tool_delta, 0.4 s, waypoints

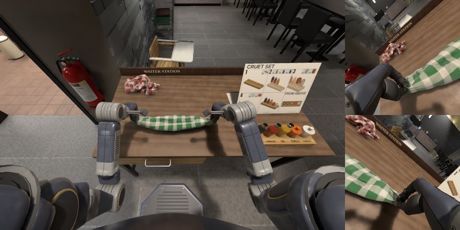R 213 539 361, 0 100 0, 0 0 100, 0, tips 14 37 125, 24 47 125, 7 51 126, -10 43 56, -22 42 51. L -193 539 362, 0 100 0, 0 0 -100, 0, tips 14 -38 124, 23 -48 125, 6 -49 125, -10 -43 56, -22 -42 51. Base. Head 0 54. Camera 1451, 0 81 58, 100 0 0

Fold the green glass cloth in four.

R500473526500500500500t506539480i494483492m498482489r500500500l501499500 L500527526500500500500t506465483i495516492m498516491r500500500l500500500 B500500500
